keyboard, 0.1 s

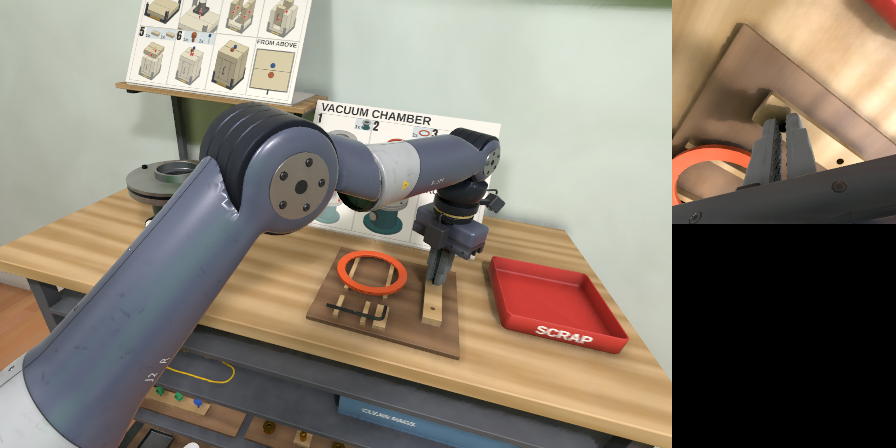R 212 363 499, 0 100 0, 63 0 -78, 8. Base. Camera 405, 4 48 88, 100 -8 0

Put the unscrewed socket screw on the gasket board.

> a1 z14
